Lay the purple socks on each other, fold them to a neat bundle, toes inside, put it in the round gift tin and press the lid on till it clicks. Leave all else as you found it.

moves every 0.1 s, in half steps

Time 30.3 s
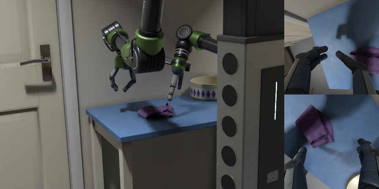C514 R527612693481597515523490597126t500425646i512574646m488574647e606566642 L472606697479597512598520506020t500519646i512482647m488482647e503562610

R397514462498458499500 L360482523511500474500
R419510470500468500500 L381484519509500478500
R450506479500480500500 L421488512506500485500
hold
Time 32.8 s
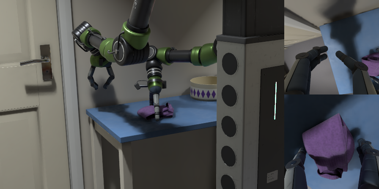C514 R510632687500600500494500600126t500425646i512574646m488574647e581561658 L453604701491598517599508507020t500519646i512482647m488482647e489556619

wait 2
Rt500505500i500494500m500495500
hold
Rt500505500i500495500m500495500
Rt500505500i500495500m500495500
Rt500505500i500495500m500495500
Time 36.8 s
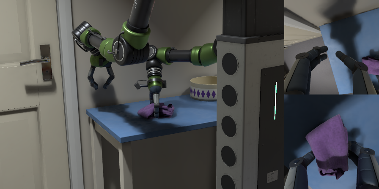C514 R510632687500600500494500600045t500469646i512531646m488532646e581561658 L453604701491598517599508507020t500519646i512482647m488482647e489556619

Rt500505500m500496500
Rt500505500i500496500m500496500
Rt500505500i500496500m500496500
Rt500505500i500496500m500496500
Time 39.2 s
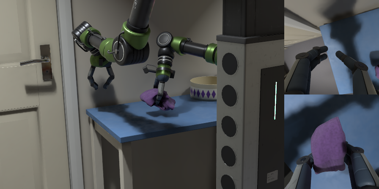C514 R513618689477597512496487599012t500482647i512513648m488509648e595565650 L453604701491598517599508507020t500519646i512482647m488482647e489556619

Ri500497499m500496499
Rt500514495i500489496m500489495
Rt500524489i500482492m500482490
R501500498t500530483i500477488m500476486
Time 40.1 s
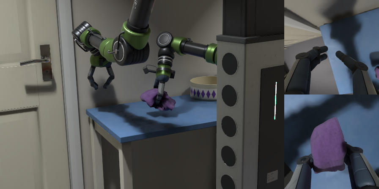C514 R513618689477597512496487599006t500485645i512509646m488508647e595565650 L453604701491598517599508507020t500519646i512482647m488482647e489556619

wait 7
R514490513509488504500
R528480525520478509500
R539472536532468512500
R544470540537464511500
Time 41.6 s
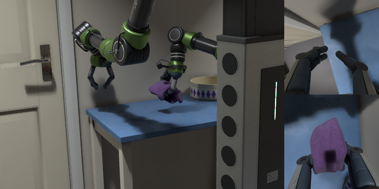C514 R522612699463588529470459586006t500485645i512510646m488508647e604566644 L454604701491598517599508507020t500519646i512482647m488482647e489556619

R551484553530456500500
R553488553529456497500
R554492556527454494500
R556494557523452492500
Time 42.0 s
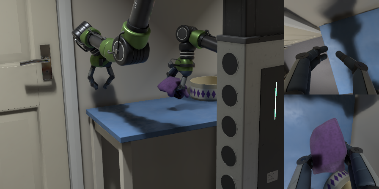C514 R530610708455583533451446569006t500486644i512510646m488508647e607566642 L454604701491598517599508507020t500519646i512482647m488482647e489556619

R555498559520452489500
R557502559517452486500
R555506560514452482500
R556506561513452480500
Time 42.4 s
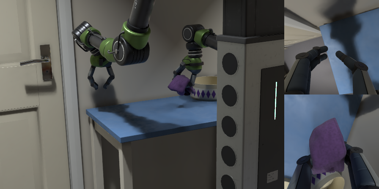C514 R539610718453583529432445548005t500486644i512509646m488508647e606566643 L454604701491598517599508507020t500519646i512482647m488482647e489556619

R555504560509452478500
R555502559508452475500
R554496558505452474500
R554492558504454471500
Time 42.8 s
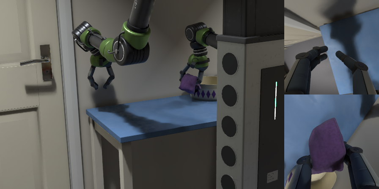C514 R548611727456588521416452525005t500486644i512509646m488508647e603566648 L454604701491598517599508507020t500519646i512482647m488482647e489556619

R552488557502454470500
R553484555502454470500
R552478557501454472500
R552472557499454471500
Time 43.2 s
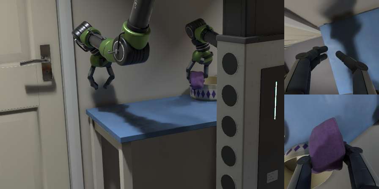C514 R556609736466593512406466502005t500486644i512509646m488508647e600565656 L454604701491598517599508507020t500519646i512482647m488482647e489556619

R553470555499454471500
R553468555499454471500
R550470556501454472500
R552472557501454472500
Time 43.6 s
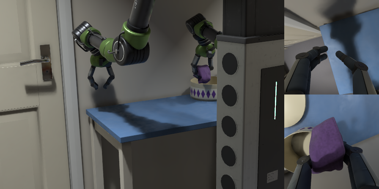C514 R564605745479598504404480479005t500486644i512509646m488508647e597563663 L454604701491598517599508507020t500519646i512482647m488482647e489556619

R552478557501454472500
R554482558501454472500
R553488555500454474500
R550492552501456477500t500525487
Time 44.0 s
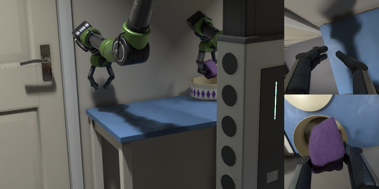C514 R573602755493600500411493455004t500487644i512509646m488508647e595562669 L454604701491598517599508507020t500519646i512482647m488482647e489556619

R536496537501468483500
hold
hold
hold
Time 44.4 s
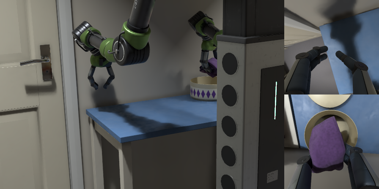C514 R577601759500600499418500443004t500487644i512509646m488508647e595561671 L454604701491598517599508507020t500519646i512482647m488482647e489556619

R501498498
hold
hold
R501530498
R501560498
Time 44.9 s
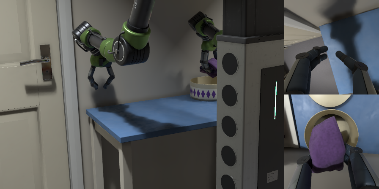C514 R577603760500600500418500443004t500487644i512509646m488508647e595561671 L454604701491598517599508507020t500519646i512482647m488482647e489556619

R502590496
R501600498
R501600498
R501596498
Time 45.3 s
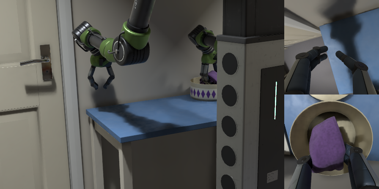C514 R578619760500600499418500443004t500487644i512509646m488508647e596561670 L454604701491598517599508507020t500519646i512482647m488482647e489556619

R501580498
R502564496
R501540498
hold
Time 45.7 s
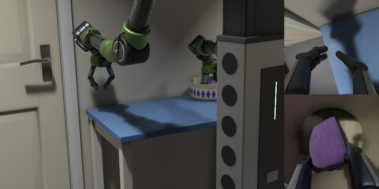C514 R578629759500600500417500443004t500487644i512509646m488508647e596561670 L454604701491598517599508507020t500519646i512482647m488482647e489556619

R501506498502498501500
hold
hold
hold
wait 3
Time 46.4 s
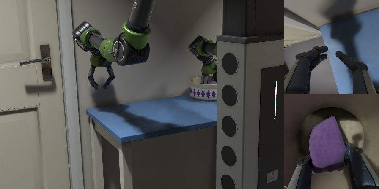C514 R578629759500600500418500443004t500487644i512509646m488508647e596561670 L454604701491598517599508507020t500519646i512482647m488482647e489556619

Rt500521490i500484492m500481490
Rt500498500i500507500m500505499
Rt500468503i500536502m500530502
Rt500460503i500545501m500547500
Rt500455499i500540499m500543499
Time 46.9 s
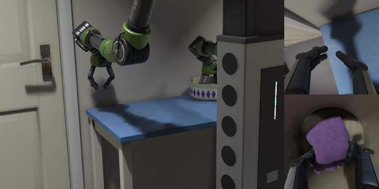C514 R578630759500600500418500443068t500456648i512543649m488540650e596561670 L454604701491598517599508507020t500519646i512482647m488482647e489556619

Rt500476498m500528497
Rt500490498m500512497
Rm500504499
R501492498t500501500
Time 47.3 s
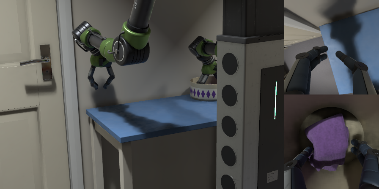C514 R578629759500600500418500443100t500440645i512558647m488558647e596561670 L454604701491598517599508507020t500519646i512482647m488482647e489556619

R501480498
R501466498
R501452498
R501436498
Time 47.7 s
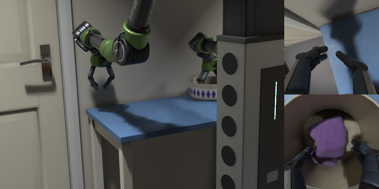C514 R578624759500600500418500443100t500441645i512558646m488558647e596562669 L454604701491598517599508507020t500519646i512482647m488482647e489556619

R501420498
R501410498
R501408498
R501422498
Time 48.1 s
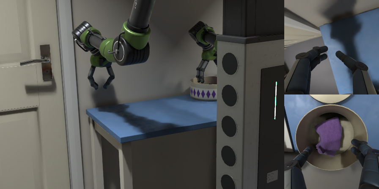C514 R578611759500600500418500443100t500441645i512558646m488558647e596562669 L454604701491598517599508507020t500519646i512482647m488482647e489556619

R501450498
hold
hold
R500496500
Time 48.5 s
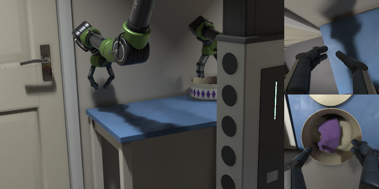C514 R578607759500600500418500443100t500441645i512558646m488558647e596561670 L454604701491598517599508507020t500519646i512482647m488482647e489556619

hold
hold
hold
R515498474t500508500i500492500m500493500
R531498448t500512500i500488500m500488500
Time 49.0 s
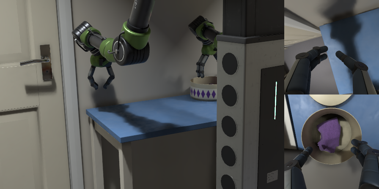C514 R578606759500600500418500443097t500442646i512557646m488557647e596561669 L454604701491598517599508507020t500519646i512482647m488482647e489556619

R551500415t500512500i500488500m500488500
R562500396t500512500i500488500m500488500
R569500386t500512500i500488500m500488500
R572500383t500512500i500488500m500488500
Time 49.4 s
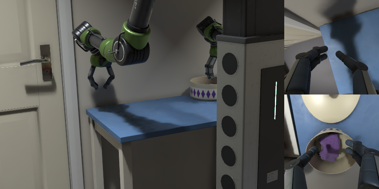C514 R586607745500600500418500443066t500458646i512541646m488542647e602565655 L454604701491598517599508507020t500519646i512482647m488482647e489556619

R573502381t500507500i500493500m500493500
R572508383t500507499i500494500m500494500
R568522388t500503500i500497500m500497500
R561536398t500506499i500495499m500495499
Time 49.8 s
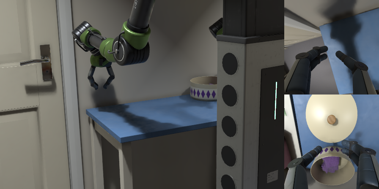C514 R598608727500600501418500443049t500467645i512533647m488534647e609566635 L454604701491598517599508507020t500519646i512482647m488482647e489556619

R550546415t500516496i500488497m500487497
R537546433t500503500i500498500m500497500
R524534458t500496501m500501501
Rt500492502
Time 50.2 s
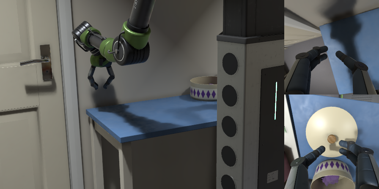C514 R604615715500600500418500443038t500473644i512528646m488528646e613564622 L454604701491598517599508507020t500519646i512482647m488482647e489556619

hold
hold
hold
R503522497
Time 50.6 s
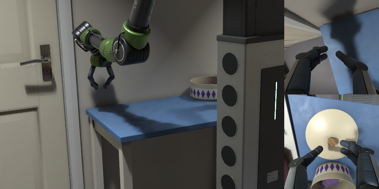C514 R605616714500600500418500443044t500469645i512530646m488530647e613564621 L454604701491598517599508507020t500519646i512482647m488482647e489556619

R503542497
R503556497
R503556499
R501548498
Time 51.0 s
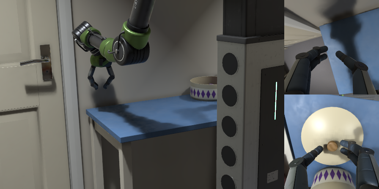C514 R605624714500600500418500443044t500469645i512530646m488530647e613564620 L454604701491598517599508507020t500519646i512482647m488482647e489556619

R500538500
R501524498
hold
R501504498
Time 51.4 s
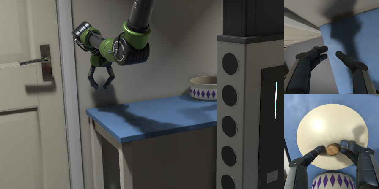C514 R605628714500600500418500443044t500469645i512530646m488530647e613564621 L454604701491598517599508507020t500519646i512482647m488482647e489556619

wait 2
Rt500504500i500496500m500496500
Rt500512500i500489500m500488500
Ri500489500
Rt500502500i500499500m500499500
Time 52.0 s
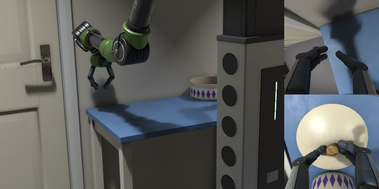C514 R605628714500600500418500443028t500477645i512522646m488523647e613564621 L454604701491598517599508507020t500519646i512482647m488482647e489556619

Rt500510497i500492498m500491498
Rt500520492i500484495m500484495
R501496498t500527488i500478492m500478492
R501482498t500523489
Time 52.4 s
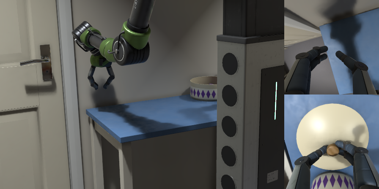C514 R605628714500600500418500443018t500483644i512517645m488519646e613564621 L454604701491598517599508507020t500519646i512482647m488482647e489556619

R501466498t500521490i500483494m500482493
R500444500t500519491i500484494m500483494
R501428498t500518492m500484494
R500406500i500485495m500484495
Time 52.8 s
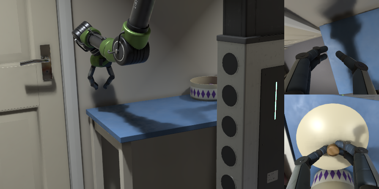C514 R605621714500600500418500443017t500483644i512517645m488519646e613564620 L454604701491598517599508507020t500519646i512482647m488482647e489556619

R496396505t500517493i500486495m500485495
R481404529
R466426555
R457456571
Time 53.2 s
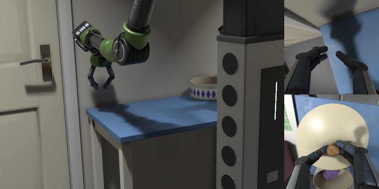C514 R603606718500600501418500443018t500483644i512517645m488519646e612565625 L454604701491598517599508507020t500519646i512482647m488482647e489556619

R456478572
R469492552t500516493i500487495m500486495
R482496527t500516494
hold
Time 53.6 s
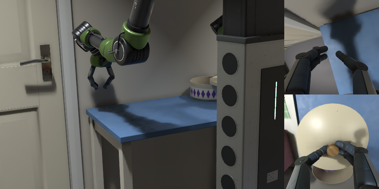C514 R597604727500600500418500443018t500483644i512517645m488519646e609566637 L454604701491598517599508507020t500519646i512482647m488482647e489556619

hold
hold
hold
R485500526
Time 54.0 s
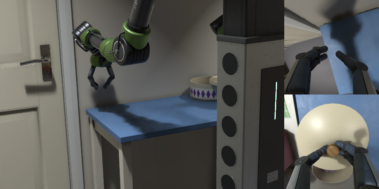C514 R597604727500600500418500443018t500483644i512517645m488518646e609566637 L454604701491598517599508507020t500519646i512482647m488482647e489556619

R467500556
R449498589
R436498608
R430498618
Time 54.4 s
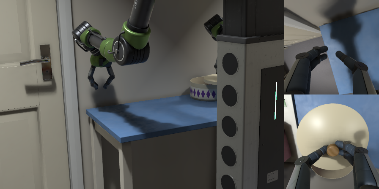C514 R591604739500600500418500443018t500483644i512517645m488518646e605566649 L454604701491598517599508507020t500519646i512482647m488482647e489556619

R430498618
R438500604
R449506585
R468520554
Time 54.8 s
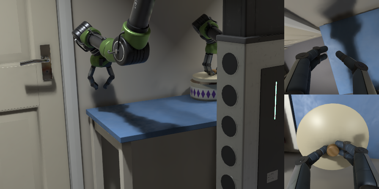C514 R580605756500600499418500443018t500483644i512517645m488518646e598562667 L454604701491598517599508507020t500519646i512482647m488482647e489556619

R484532528
R494536508
R499532502
R501520498
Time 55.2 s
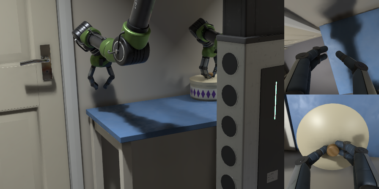C514 R578610760500600500418500443018t500483644i512517645m488518646e596561670 L454604701491598517599508507020t500519646i512482647m488482647e489556619

R501510498
hold
Rt500515494i500487496m500487496
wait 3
R501510498
R501516498
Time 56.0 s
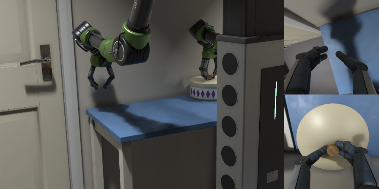C514 R578611760500600500418500443018t500483644i512517645m488518645e596561670 L454604701491598517599508507020t500519646i512482647m488482647e489556619

R501522498
R501528498
R501534498
R503538499
